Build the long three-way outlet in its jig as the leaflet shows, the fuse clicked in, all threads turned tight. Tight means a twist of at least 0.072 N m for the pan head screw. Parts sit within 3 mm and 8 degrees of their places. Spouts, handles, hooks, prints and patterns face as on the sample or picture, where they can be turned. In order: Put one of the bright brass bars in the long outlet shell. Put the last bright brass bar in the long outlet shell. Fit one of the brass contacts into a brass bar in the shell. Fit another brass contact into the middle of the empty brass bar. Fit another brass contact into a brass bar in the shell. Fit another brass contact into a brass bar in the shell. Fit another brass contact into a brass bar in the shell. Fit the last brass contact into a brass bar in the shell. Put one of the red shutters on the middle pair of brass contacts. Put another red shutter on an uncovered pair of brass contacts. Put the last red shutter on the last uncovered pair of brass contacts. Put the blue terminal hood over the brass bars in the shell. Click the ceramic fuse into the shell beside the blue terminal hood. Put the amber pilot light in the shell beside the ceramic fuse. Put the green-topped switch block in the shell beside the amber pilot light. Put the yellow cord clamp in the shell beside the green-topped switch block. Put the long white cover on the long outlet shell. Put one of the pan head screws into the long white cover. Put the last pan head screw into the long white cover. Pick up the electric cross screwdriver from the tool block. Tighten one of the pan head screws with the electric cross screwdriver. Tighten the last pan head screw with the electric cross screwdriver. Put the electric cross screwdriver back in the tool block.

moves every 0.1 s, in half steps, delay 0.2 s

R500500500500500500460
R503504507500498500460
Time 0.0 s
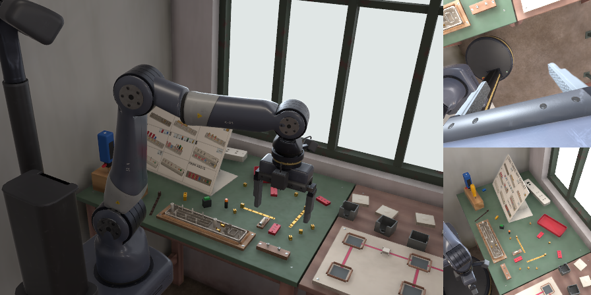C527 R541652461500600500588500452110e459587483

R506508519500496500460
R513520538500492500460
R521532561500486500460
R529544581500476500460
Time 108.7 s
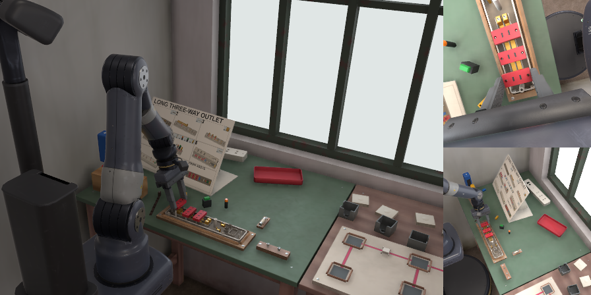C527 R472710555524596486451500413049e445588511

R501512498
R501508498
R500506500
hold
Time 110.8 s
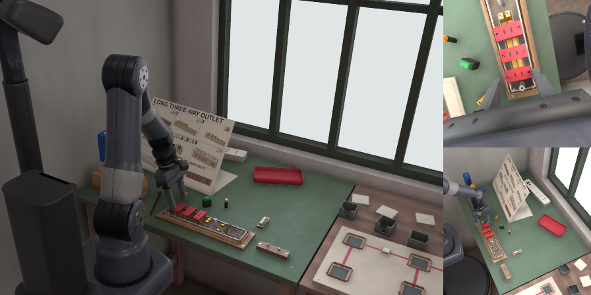C527 R472710556524596487454500411054e445587511

R483494588501430506500
R486500583501426506500
R486504576500426507500
R485504570500428507500
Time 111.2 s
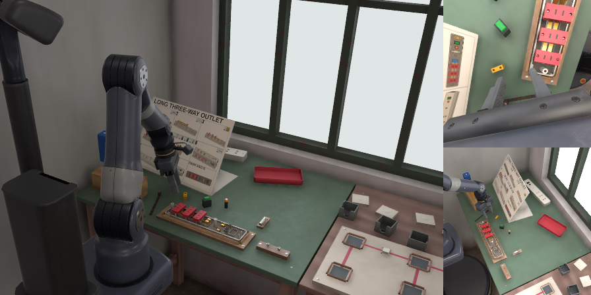C527 R469706574524597499502499400045e444588514

R480506567498426506500
R477506562498426506500
R473504557497428505500
R470504554497426505500
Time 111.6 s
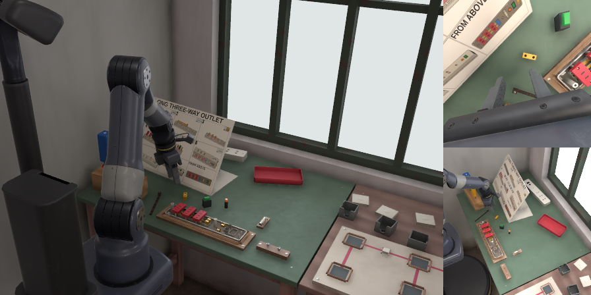C527 R465707589516598509554499416045e445591521

R465506551497426505500
R463506547495426504500
R458504544494426501500
R453504540494426501500
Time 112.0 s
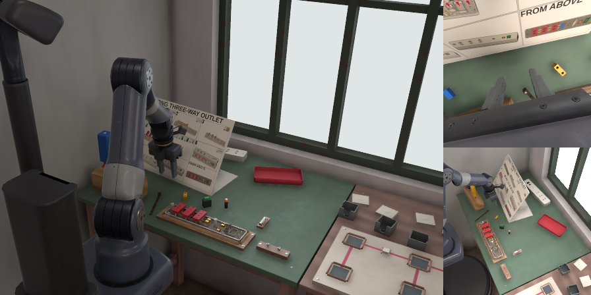C527 R457709601506599512590500456045e445594529

R450504533494426501500
R448504530494426501500
R445504527494426501500
R441504525494426498500
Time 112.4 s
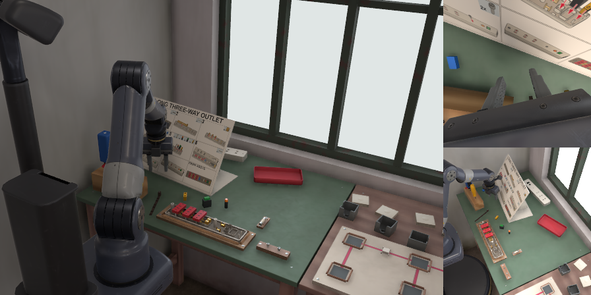C527 R448710609500600510600500503045e443598536

R436506522495428497500
R431506523495426497500
R428508523497426498500
R424512525497428498500
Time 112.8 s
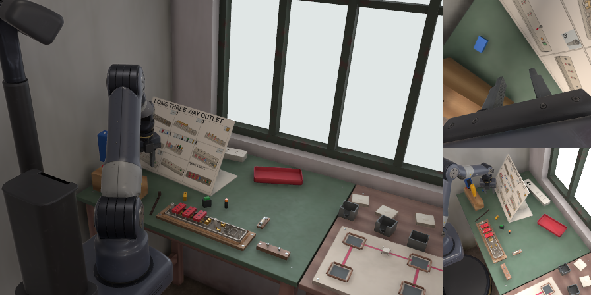C527 R433711615497600503579500561045e438603543

R430516524498440496500
R440520519498452496500
R466518510499470497500
R485514504500486500500
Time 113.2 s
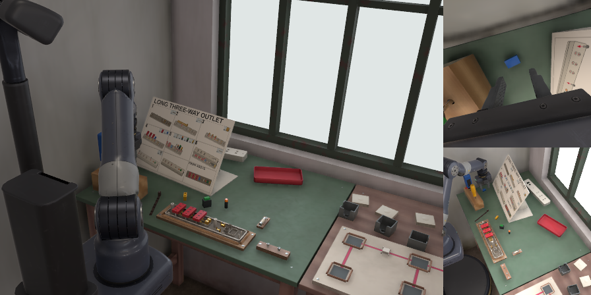C527 R417715621500600500540500591045e430609549

R496506499502496501500
hold
R501498498
R501498498500500500500
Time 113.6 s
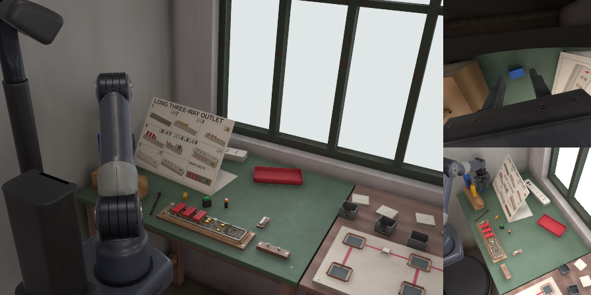C527 R414717622500600499531500595045e427612552

hold
R501500498
R501506498
R501510498500498500492
R499514497500496500500
R499516497
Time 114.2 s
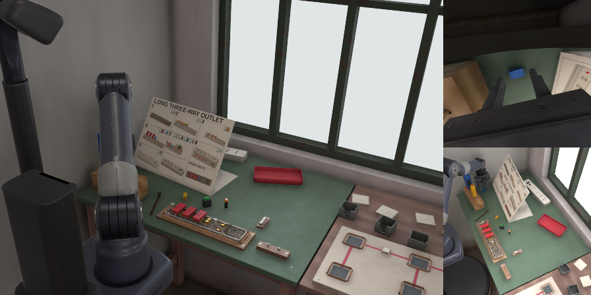C527 R414718622500600499531500595045e427612552

R501516498
R501512498
R501508498
hold
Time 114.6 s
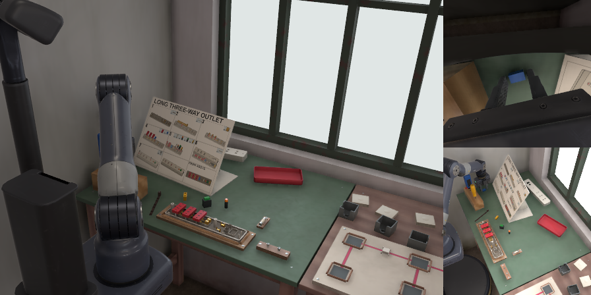C527 R413722622500600499529501596037e427613554

hold
R501498498502498501487
hold
R501498498500500500500
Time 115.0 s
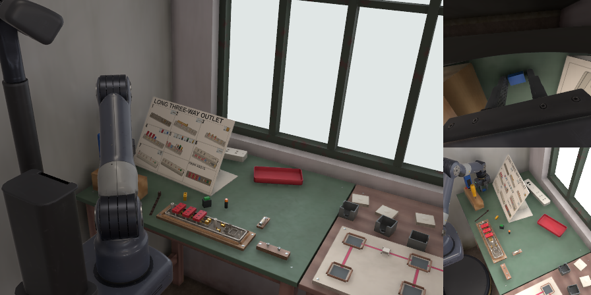C527 R413723622500600499529501596037e427614554

hold
hold
R499498497500500500496
hold
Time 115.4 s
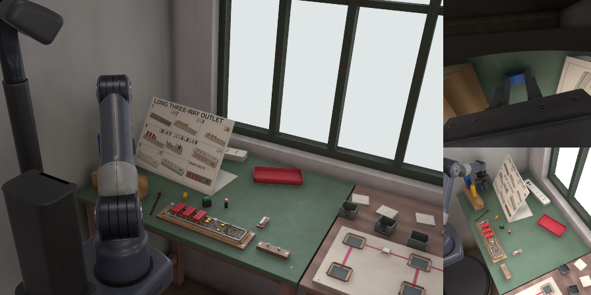C527 R413723622500600500528500596028e427614554

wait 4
R502498497
hold
hold
hold
R501488496
R505478496
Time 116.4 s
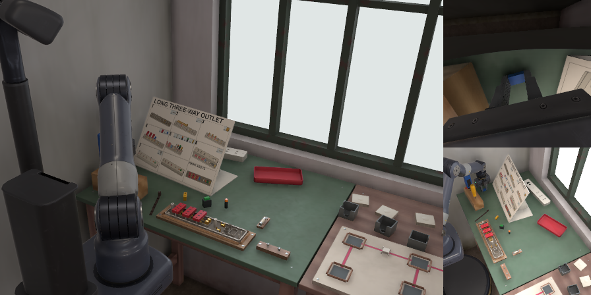C527 R414723622500600500528500596028e427614554

R521468490
R543464481500502500500
R575464469500504500500
R602472459500506500500
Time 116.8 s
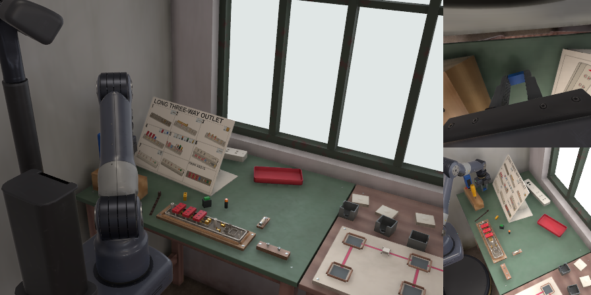C527 R417718620500600500528500596028e428611552

R615482453500506500500
R616486452500506500500
R614488448498506499500
R610490443498506499500
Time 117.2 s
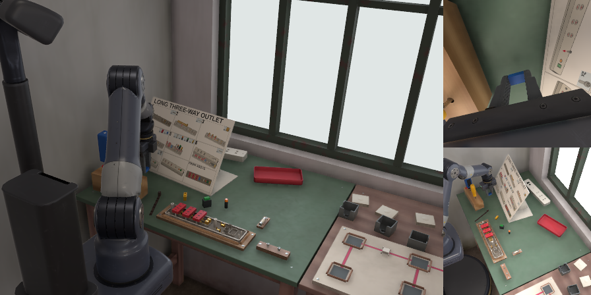C527 R439713612499600500532500595028e438604544

R607490433501508498500
R600488426501508498500
R594488414498508499500
R584488407498508499500
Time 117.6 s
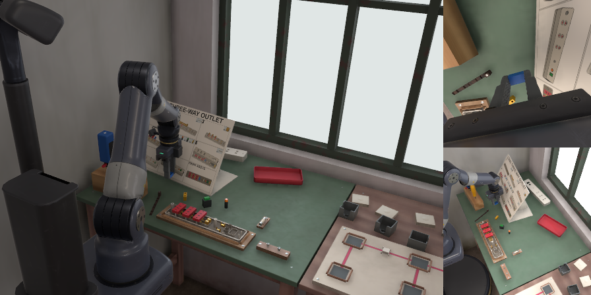C527 R462711600500600500537500593028e448599536

R571488401500508500500
R564490394500508500500
R557490386498508499500
R550490382498506499500
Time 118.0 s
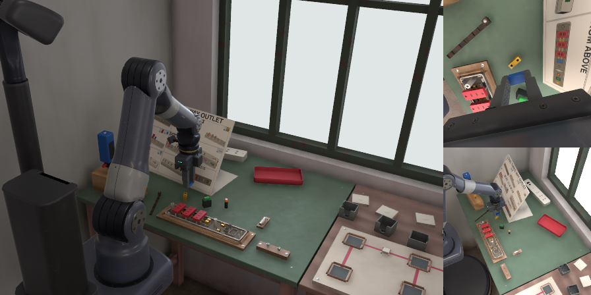C527 R480708579499600500543500590028e454593523

R548492382498506499500
R545496385498506499500
R537504404
R530512426498502499500
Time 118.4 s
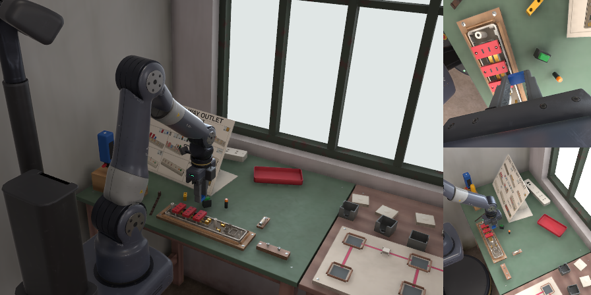C527 R490706558499600500547500588028e455588508

R518514457
R508512481
R502508497
hold
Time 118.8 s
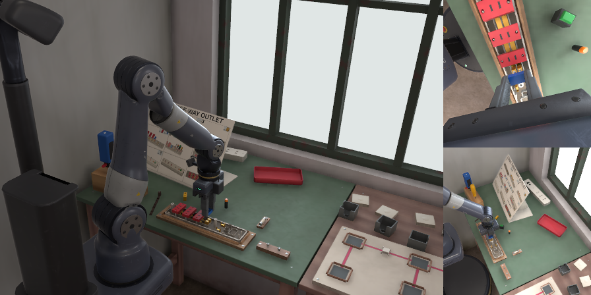C527 R497709541500600500549500587028e455587502

hold
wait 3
R499500502
hold
hold
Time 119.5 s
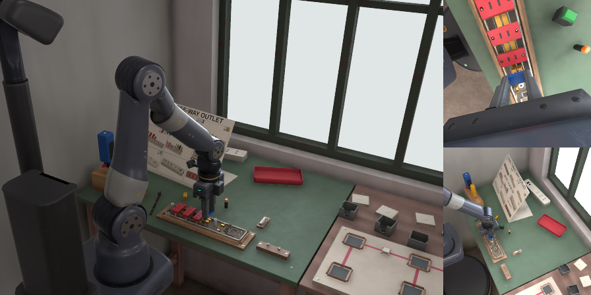C527 R497709541500600500549501587028e456587503

hold
R500508500
R498518499
R498522499
R501522498
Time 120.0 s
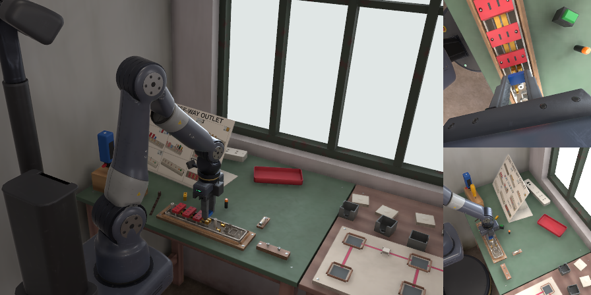C527 R497711541500600499549501587028e456587503

R501518498
R500514500
R500510500
R500508500
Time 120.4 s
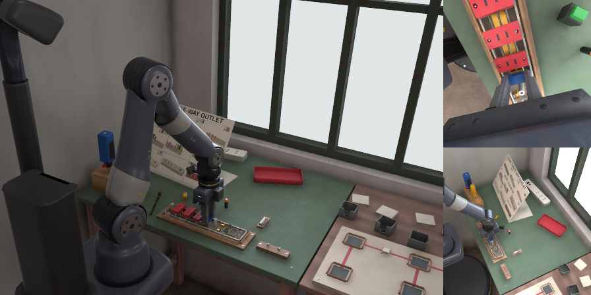C527 R497715541500600499549501587028e459588506

R500506500
hold
hold
R501502498500500500510
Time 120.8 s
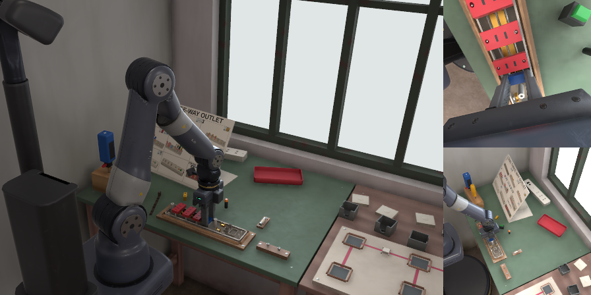C527 R497717541500600499549501587028e461589508

R501502498500500500505
hold
R498498499
hold
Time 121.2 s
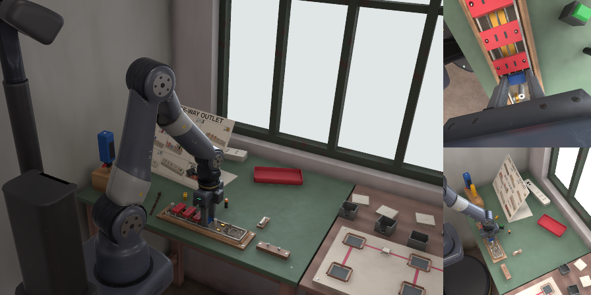C527 R497717541500600499549501587033e461589508

hold
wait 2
R500488500
R503476499
R507462500
